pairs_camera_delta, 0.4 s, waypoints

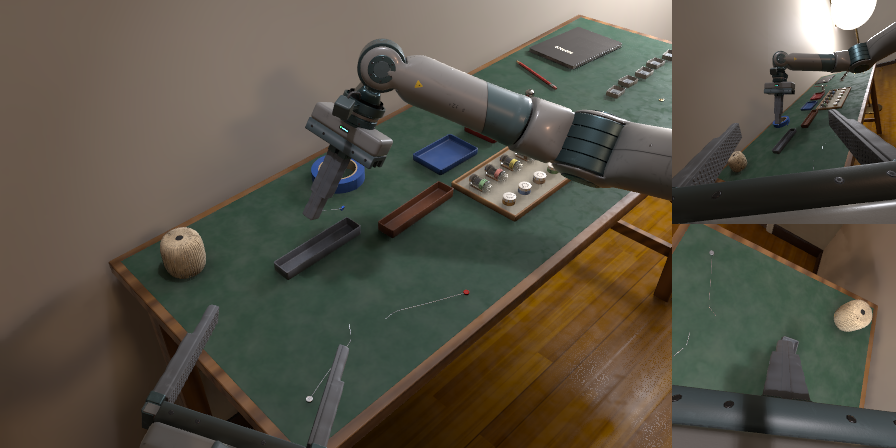R -38 -22 1054, -41 83 38, -77 -54 35, 0. L -63 119 654, 23 -58 78, 96 28 -8, 128. Camera 801, -5 -77 -64

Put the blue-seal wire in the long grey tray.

R: position x=-2 y=+30 z=+22 rotation rx=+0.2 ry=+2.8 rz=+2.4 grip=+2 | L: rotation rx=+0.0 ry=+0.0 rz=+0.0
